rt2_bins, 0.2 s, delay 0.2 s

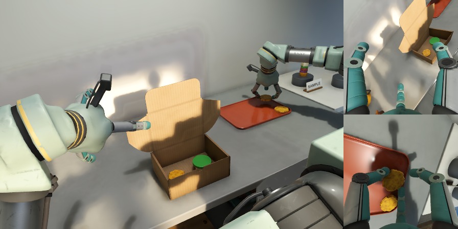R 684 -361 53, 30 -31 -90, -29 -93 22, 53, tips 0 -37 147, 26 15 145, -31 20 147. L 388 383 295, 74 -45 -50, -53 -85 -2, 142, tips 0 82 147, 71 -41 147, -71 -41 147. Base. Camera -84 423 554, 81 -32 -48, -42 -90 -10

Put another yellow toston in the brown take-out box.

0 117 142 135 129 128 129 186 128 128 128 128 128 128 128 128 128 128 128 128 128 128 128 0 128 128 128 128 128 128 128 128 128 128 128 128
